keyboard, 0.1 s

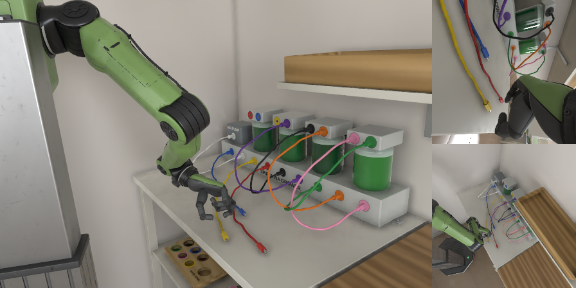R -20 452 801, 16 70 -69, 99 -7 15, 14, tips 17 27 106, 17 68 108, 6 44 74, -10 41 66. Base. Camera 508, -2 28 96, 100 6 0

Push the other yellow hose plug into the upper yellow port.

> d4 r1 s5 k1
